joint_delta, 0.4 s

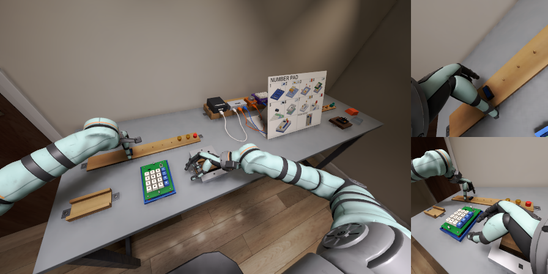R joints 19 62 -21 134 77 -43 72, 405 -118 72, -14 81 -57, 99 17 0, 18, tips 13 18 105, 13 61 106, 5 37 62. L joints 75 38 -59 90 67 -90 93, 617 72 36, 0 -5 -100, -100 0 0, 55, tips 13 8 104, 13 -83 106, 6 -36 62. Torso joints 188. Base. Camera 176 -37 489, 62 -33 -71, -40 -91 8

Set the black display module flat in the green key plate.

R500500500500500500500501t500500500i500500500m500500500 L489493495491480516496480t500487500i500517499m499500500 B500500500
